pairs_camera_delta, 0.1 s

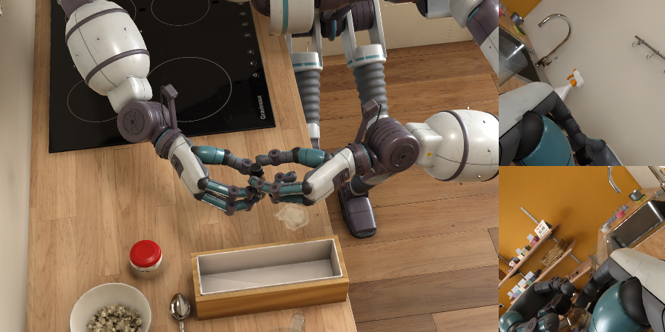R 7 30 1564, 98 18 11, -7 77 -63, 25, tips 21 37 153, 29 82 154, 6 82 154. L 23 11 1531, -96 -11 26, 25 -76 60, 16, tips 21 -33 153, 23 -83 154, 9 -54 92. Camera 1418, -2 -62 -78

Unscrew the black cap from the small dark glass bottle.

R: position x=+0 y=+0 z=+0 grip=-15 thumb thumb_x=+1 thumb_y=+20 thumb_z=-6 index index_x=+0 index_y=-14 index_z=-4 middle middle_x=+0 middle_y=-7 middle_z=-2 | L: position x=-1 y=-1 z=+1 grip=-1 thumb thumb_x=+0 thumb_y=+0 thumb_z=+0 index index_x=+0 index_y=+1 index_z=+0 middle middle_x=+0 middle_y=+0 middle_z=+0
